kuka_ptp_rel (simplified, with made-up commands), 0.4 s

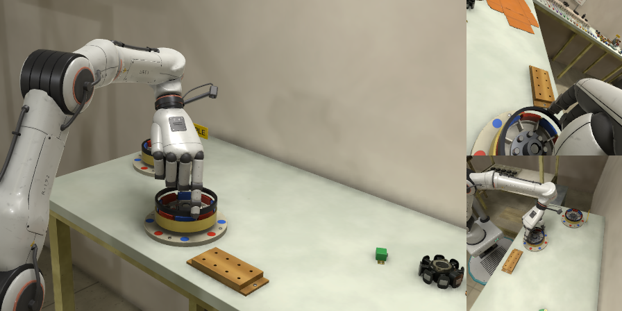R joints -44 27 78 -72 133 93, 493 285 929, 0 -1 -100, -14 -99 1, 93, tips 20 -10 176, 21 146 177, 9 63 91, -14 61 81, -31 59 73. Torso joints 371. Base. Camera 12 -907 1544, 41 83 -37, 90 -43 4

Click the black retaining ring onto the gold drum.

PTP_REL {A1 0.07, A2 0.41, A3 0.14, A4 1.32, A5 -1.32, A6 0.91}
GRIP(78.5)
